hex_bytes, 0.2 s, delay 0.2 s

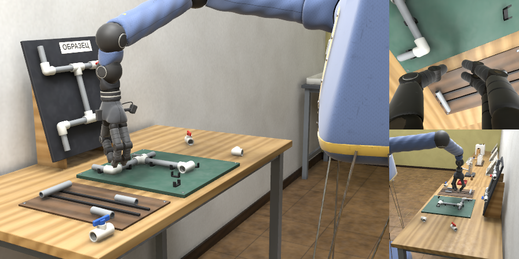R -246 426 1534, 2 100 -1, 57 -2 -82, 31, tips 0 -27 176, 15 26 177, -15 28 177. Base. Camera 514, 0 22 98, 100 1 0

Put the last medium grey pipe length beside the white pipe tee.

58D76A8177E980568BD298007EB80D80080F8088007F17FC800800800
